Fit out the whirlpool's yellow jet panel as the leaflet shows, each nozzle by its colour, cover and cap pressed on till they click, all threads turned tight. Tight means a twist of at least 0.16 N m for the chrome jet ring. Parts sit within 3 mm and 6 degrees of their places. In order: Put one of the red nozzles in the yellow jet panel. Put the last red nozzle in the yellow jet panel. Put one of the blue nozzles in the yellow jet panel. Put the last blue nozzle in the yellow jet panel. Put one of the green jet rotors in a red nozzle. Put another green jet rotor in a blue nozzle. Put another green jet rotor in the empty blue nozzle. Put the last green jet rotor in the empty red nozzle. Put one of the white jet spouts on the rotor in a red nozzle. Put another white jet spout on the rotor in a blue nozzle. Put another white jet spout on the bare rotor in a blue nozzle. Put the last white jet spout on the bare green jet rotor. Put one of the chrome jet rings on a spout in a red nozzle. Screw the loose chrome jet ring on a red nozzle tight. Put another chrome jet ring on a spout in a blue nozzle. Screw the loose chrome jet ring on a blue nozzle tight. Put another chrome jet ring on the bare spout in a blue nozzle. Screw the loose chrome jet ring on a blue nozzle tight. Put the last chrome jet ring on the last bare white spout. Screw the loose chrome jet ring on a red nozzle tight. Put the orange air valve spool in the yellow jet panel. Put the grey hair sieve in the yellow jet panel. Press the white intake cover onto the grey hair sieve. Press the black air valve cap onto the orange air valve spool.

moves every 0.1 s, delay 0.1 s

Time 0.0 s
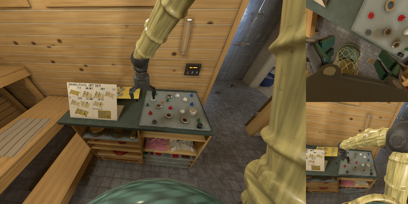C540 R484595374500600500599500512112e538460297 E493540

hold
R500497500
R500491500e500491500
R500482500e500482500
R500476500e500477499
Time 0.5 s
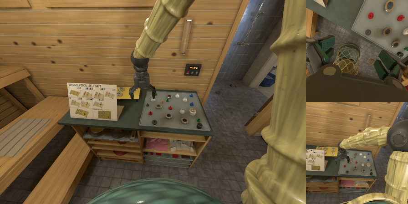C540 R484594374500600500599500512112e538460297 E493540

R499475499e501478498
R499477500e501479499
R500480500e500480500
R500481500e500480500
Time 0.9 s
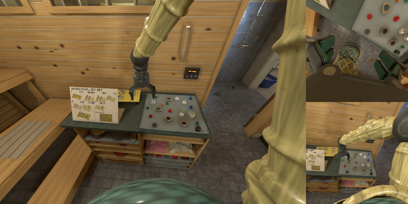C540 R484593374500600500599500512112e539460296 E493540

R500484500e499481502
Re498487503
hold
hold
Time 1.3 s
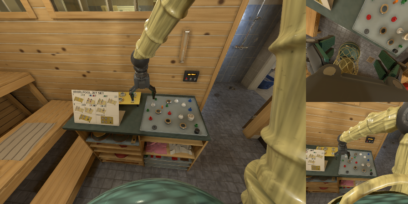C540 R484595374500600500599500512112e538460298 E493540

hold
R500498499
hold
B500500507
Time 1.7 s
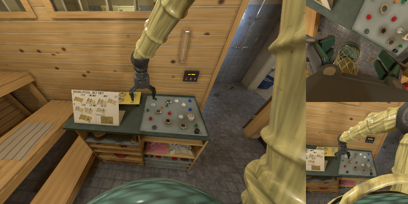C540 R484595374500600500599500512112e538460297 E493540

B500500521
R498500500 B500500537
B500500550
R497500500 B500500561
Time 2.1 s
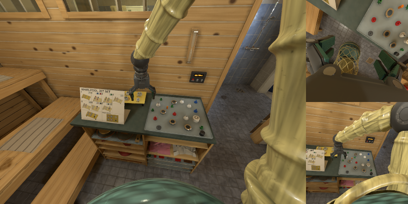C540 R484595374500600500599500512112e538460297 E493540

B500500568
B500500571
B500500570
B500500566
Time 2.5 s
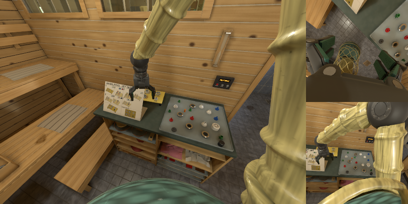C540 R484595374500600500599500512112e538460297 E493540

B500500556
B500500544
B500500529
B500500514
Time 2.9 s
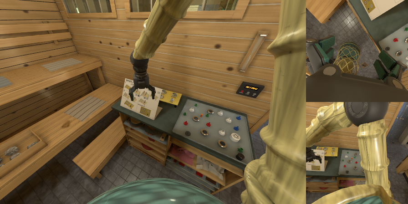C540 R484595374501600500599499512112e538460297 E493540

R503500500 B504500509
B512500516
R499501501 B521501529
B529501542
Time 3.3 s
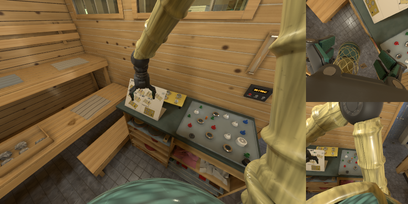C540 R484594374500600500599500512112e538460298 E493540

B537502552
B544502562
R499500501 B549503568
B552503574
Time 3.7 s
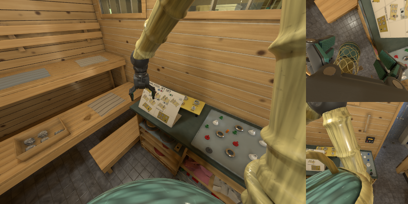C540 R484595374500600500599500512112e538460297 E493540

R497500500 B554504576
B554504577
B553504574
B549503568
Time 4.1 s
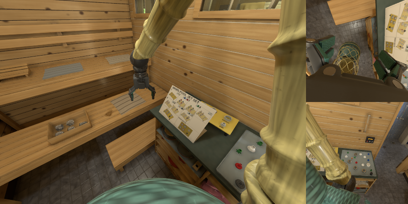C540 R484595374501600500599499512112e538460297 E493540

B545503562
B538502553
R500499499 B530501541
B521501530
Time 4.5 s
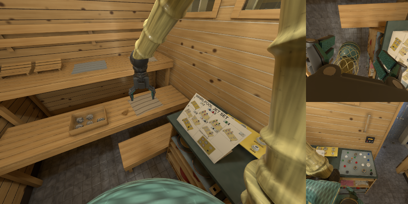C540 R484595374501600500599499512112e538460296 E493540

R502498498 B512501518
R502499498 B504501505
R502499498 B501501494
B501501485
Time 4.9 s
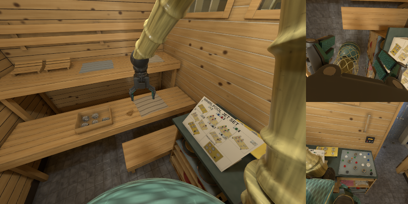C540 R484595374501600500599499512112e538460297 E493540

B502500477
R501501501 B503500468
B504500460
B504500452
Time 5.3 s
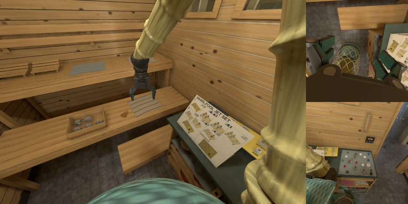C540 R485595374501600500599499512112e538460297 E493540

B505500446
R501500500 B506500439
B507500433
R501500500 B508500428
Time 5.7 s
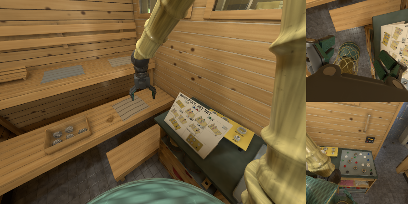C540 R485595374500600500599500512112e539460297 E493540

B508500424
B508500420
B509500418
B509500415
